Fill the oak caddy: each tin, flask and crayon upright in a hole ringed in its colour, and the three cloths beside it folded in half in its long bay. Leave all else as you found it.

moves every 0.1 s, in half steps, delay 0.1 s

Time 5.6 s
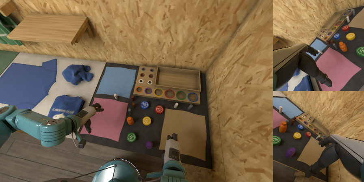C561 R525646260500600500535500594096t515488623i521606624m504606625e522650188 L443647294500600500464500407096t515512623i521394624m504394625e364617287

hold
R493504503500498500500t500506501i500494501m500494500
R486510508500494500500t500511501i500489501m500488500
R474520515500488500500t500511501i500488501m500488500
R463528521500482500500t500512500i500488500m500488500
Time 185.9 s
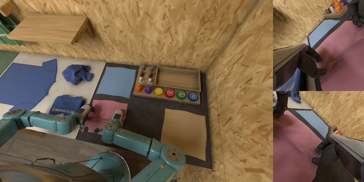C561 R464692308500600507518493598021t514527624i521562625m504565626e527641251 L417692316502600508482508402026t515477624i521437624m504434625e339650297

R503506507497500501500t501503500i500502501m499500500 L500506507496500502500t501491498i500506499m500503499
R503506507497500501500m500501501 L500506504494500501500t500499501i500500501m500501501
R502506504497500501500t501504500 Lt501499500i500499500m500499500
Rt501505500 Lt501489498i500505498m500503499
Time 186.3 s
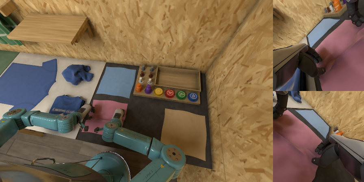C561 R464692309500600505518495598023t514526625i521564626m504564625e527640251 L417692317501600505482505402023t515475624i521439625m504435624e339649297

Rt502506500 Lt500498500i500499500m500501500
Li500499500m500499500
Rt502507499 L500504504t501490498i500504499m500502500
Rt501506499i500495500m500496500 Lt501486497i499509498m500504499
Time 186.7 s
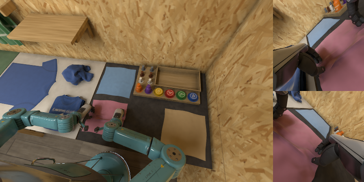C561 R465692309500600504518496598023t515527625i521564626m504565626e527640252 L417692317501600505482505402022t515473624i521438625m504435625e339649297

Rt501505499i500493500m500494500 L500504504t500502501i500501501m500503501
R501506503t501504499i500493499m500494499 L500502504i500499502m500503501
R502506501498500499500t501504499i500493499m500494499 L501500506i501499502m500503501
Ri500494500m500494500 L501502503497500501500i500503500m500504500
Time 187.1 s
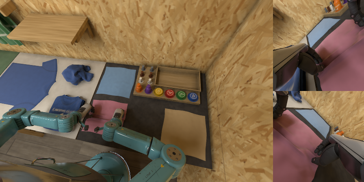C561 R464692309500600504518496598016t514527625i521557625m504559625e527640252 L417692318501600505482505402013t515468623i521441625m504440625e339649297

Ri500495500 L501502503i500505500m500505500
R501504503500502500500i500494499m500495500 L501502503497500501500i500505500m500505500
Ri500494499m500494500 Li500505500m500505500
R501504503500500500500m500494500 L501504503i500505500m500505500
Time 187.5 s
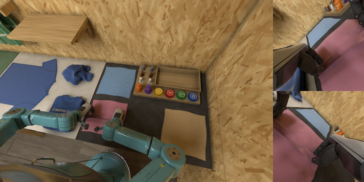C561 R464692309500600503518497598009t514527625i521550625m504552626e527640252 L417692318501600503483504402011t515471624i521446626m504445625e339649298

Rt501505499i500499500m500499499 Li500505499m500505500
Rt502516497i499495498m500497498 Li500505499m500505500
R502504501t503526492i499488494m500495496 Lt500498500i500502499
Rt503529489i498484492m501492496 L499504497t501487497i499506497m500504497
